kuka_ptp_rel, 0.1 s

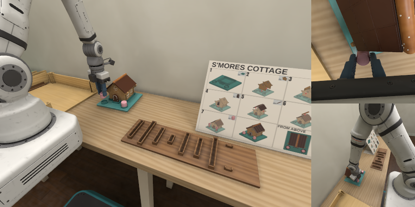R joints -7 31 131 0 18 18, 443 50 74, 0 0 -100, -20 -98 0, 28. Torso joints 544. Camera -109 -502 448, 78 35 -52, 40 -92 -1

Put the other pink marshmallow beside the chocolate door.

PTP_REL {A1 -0.01, A2 0.27, A3 -0.05, A4 0.00, A5 -0.21, A6 0.01}
GRIP(28.2)
